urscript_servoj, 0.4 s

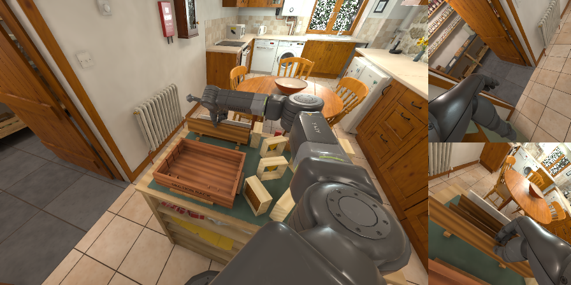R joints 87 60 -91 84 51 -83 87, 545 -473 169, 0 0 -100, 51 -86 0, 0, tips 15 41 124, 23 55 126, 6 55 125, -10 40 59, -21 39 55. L joints -15 128 37 75 118 -77 9, 459 428 531, 0 0 -100, -100 0 0, 96, tips 15 12 123, 21 -106 124, 4 -106 125, -13 -107 122, -28 -104 102. Torso joints 366. Base. Head -40 41. Camera 58 -54 616, 57 -48 -66, -64 -77 0
servoj([1.5142, 1.0393, -1.5865, 1.4603, 0.8964, -1.4467, 1.5210]) # right
rq_move(255) # right
set_thumb([0.015, 0.041, 0.124]) # right
set_index([0.023, 0.055, 0.126]) # right
set_middle([0.006, 0.055, 0.125]) # right
set_ring([-0.010, 0.040, 0.059]) # right
set_little([-0.021, 0.039, 0.055]) # right
servoj([-0.2567, 2.2344, 0.6414, 1.3114, 2.0607, -1.3391, 0.1607]) # left
rq_move(0) # left
set_thumb([0.015, 0.012, 0.123]) # left
set_index([0.021, -0.106, 0.124]) # left
set_middle([0.004, -0.106, 0.125]) # left
set_ring([-0.013, -0.107, 0.122]) # left
set_little([-0.028, -0.104, 0.102]) # left
set_torso([0.366])
set_base([0.000, 0.000, 0.0000])
set_head([-0.6936, 0.7218])

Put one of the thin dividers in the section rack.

servoj([1.5907, 1.0410, -1.5974, 1.7912, 0.9009, -1.6997, 1.7245]) # right
set_thumb([0.016, 0.048, 0.122]) # right
set_index([0.023, 0.052, 0.124]) # right
set_middle([0.006, 0.051, 0.124]) # right
servoj([-0.2570, 2.2355, 0.6419, 1.3097, 2.0614, -1.3398, 0.1601]) # left
